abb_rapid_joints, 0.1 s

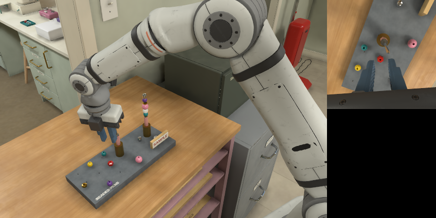R joints -34 33 92 -10 55 83, 555 290 130, 8 -12 -99, -69 -72 3, 22. Torso joints 488. Camera -66 443 688, 71 -38 -60, -49 -87 -2
MoveAbsJ [-33.6,32.8,92.4,-10.3,55.1,83.0], vmax, fine, tool0;
g_MoveTo 21.8;
Set_torso [487.6];

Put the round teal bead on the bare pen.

MoveAbsJ [-34.5,38.5,87.4,-11.8,54.6,91.4], vmax, fine, tool0;
